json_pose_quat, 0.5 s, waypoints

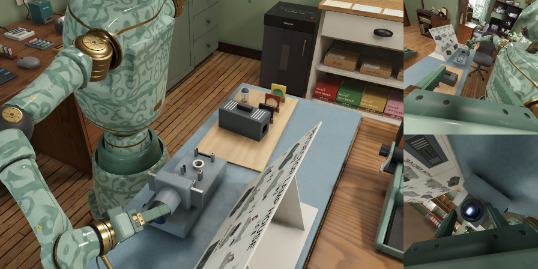R 420 -515 85, 42 86 -29, -63 5 -77, 66. L 368 194 356, -1 -95 -30, -100 0 3, 110. Base. Camera 723 -979 737, -29 73 -62, 93 36 -1
{"right": {"position": [0.420, -0.515, 0.085], "rotation": [0.592, -0.688, 0.415, 0.053], "gripper": 0.066}, "left": {"position": [0.368, 0.194, 0.356], "rotation": [0.426, 0.578, -0.563, 0.409], "gripper": 0.110}, "base": [0.000, 0.000, 0.000]}

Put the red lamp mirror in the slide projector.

{"right": {"position": [0.407, -0.535, 0.146], "rotation": [0.570, -0.713, 0.405, 0.053]}, "base": [0.000, 0.000, -0.001]}
